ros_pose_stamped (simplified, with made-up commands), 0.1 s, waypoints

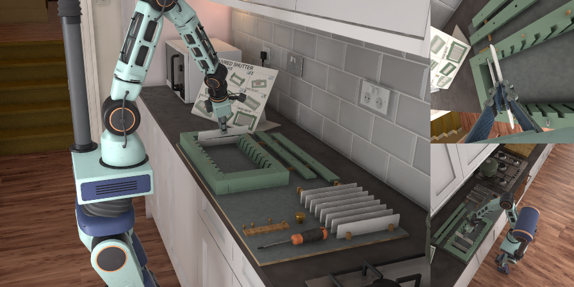R 434 227 121, 27 46 -85, -1 -88 -48, 5. Base. Camera -135 -1335 712, 30 88 -36, 95 -32 1
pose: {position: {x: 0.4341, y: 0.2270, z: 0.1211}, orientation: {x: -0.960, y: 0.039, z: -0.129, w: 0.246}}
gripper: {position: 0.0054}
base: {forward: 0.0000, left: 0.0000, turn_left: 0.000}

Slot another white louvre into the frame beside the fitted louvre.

pose: {position: {x: 0.4315, y: 0.2378, z: 0.1131}, orientation: {x: -0.958, y: 0.038, z: -0.129, w: 0.255}}
gripper: {position: 0.0000}
base: {forward: 0.0000, left: 0.0003, turn_left: 0.000}
